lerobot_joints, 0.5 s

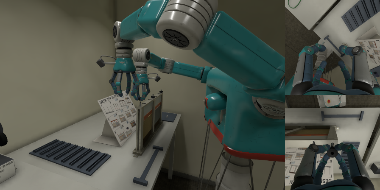R joints 98 33 -68 83 -81 98 -142, 474 -54 307, 0 0 -100, 83 56 0, 21, tips 0 -17 122, 16 0 122, 0 17 122, -18 0 122. L joints 116 48 -90 81 -61 91 48, 499 152 373, 0 0 -100, 99 -11 0, 50, tips 0 32 123, 32 0 123, 0 -32 123, -32 0 123. Torso joints 398. Base. Camera 335 708 477, 16 -97 -19, -98 -17 3
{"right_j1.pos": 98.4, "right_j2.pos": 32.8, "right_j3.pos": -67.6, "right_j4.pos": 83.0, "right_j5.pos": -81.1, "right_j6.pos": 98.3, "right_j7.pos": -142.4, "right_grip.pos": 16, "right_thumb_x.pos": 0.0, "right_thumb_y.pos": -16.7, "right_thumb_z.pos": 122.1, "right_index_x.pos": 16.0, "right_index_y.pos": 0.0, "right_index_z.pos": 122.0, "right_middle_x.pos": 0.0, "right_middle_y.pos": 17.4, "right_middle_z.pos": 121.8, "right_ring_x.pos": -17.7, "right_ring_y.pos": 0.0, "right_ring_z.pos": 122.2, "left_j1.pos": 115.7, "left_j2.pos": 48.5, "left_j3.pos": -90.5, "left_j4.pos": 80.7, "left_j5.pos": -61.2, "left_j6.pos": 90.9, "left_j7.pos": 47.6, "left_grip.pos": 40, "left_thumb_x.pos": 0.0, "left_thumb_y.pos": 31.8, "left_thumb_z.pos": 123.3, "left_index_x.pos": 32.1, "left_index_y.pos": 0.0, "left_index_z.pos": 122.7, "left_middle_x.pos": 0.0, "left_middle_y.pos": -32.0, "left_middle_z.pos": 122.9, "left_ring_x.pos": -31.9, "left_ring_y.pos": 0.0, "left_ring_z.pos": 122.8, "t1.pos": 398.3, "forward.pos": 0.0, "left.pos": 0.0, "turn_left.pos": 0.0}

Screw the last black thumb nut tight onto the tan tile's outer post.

{"right_j1.pos": 98.0, "right_j2.pos": 32.8, "right_j3.pos": -67.7, "right_j4.pos": 83.4, "right_j5.pos": -81.3, "right_j6.pos": 97.9, "right_j7.pos": -142.3, "right_grip.pos": 5, "right_thumb_x.pos": 0.0, "right_thumb_y.pos": -6.6, "right_thumb_z.pos": 117.1, "right_index_x.pos": -1.0, "right_index_y.pos": 0.0, "right_index_z.pos": 113.0, "right_middle_x.pos": -2.0, "right_middle_y.pos": 4.4, "right_middle_z.pos": 115.8, "right_ring_x.pos": -0.7, "right_ring_y.pos": 0.0, "right_ring_z.pos": 113.2, "left_j1.pos": 115.7, "left_j2.pos": 48.5, "left_j3.pos": -90.5, "left_j4.pos": 80.7, "left_j5.pos": -61.2, "left_j6.pos": 90.9, "left_j7.pos": 47.7, "left_grip.pos": 40, "left_thumb_x.pos": 0.0, "left_thumb_y.pos": 31.4, "left_thumb_z.pos": 123.2, "left_index_x.pos": 32.1, "left_index_y.pos": 0.0, "left_index_z.pos": 122.6, "left_middle_x.pos": 0.0, "left_middle_y.pos": -32.1, "left_middle_z.pos": 122.8, "left_ring_x.pos": -31.6, "left_ring_y.pos": 0.0, "left_ring_z.pos": 122.8, "t1.pos": 398.3, "forward.pos": 0.0, "left.pos": 0.0, "turn_left.pos": 0.0}
